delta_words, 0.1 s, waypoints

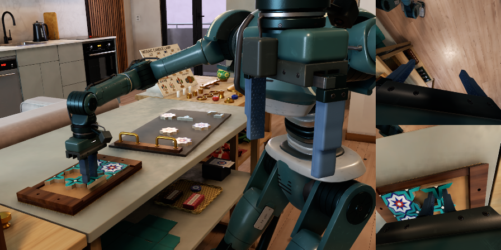R -281 431 954, -1 100 0, -43 0 -90, 21. L 100 140 382, 0 100 0, 36 0 -93, 110. Base. Camera 479, -1 29 96, 100 3 0

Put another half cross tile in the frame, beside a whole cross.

R down 2 close 5 L right 0 B500500500
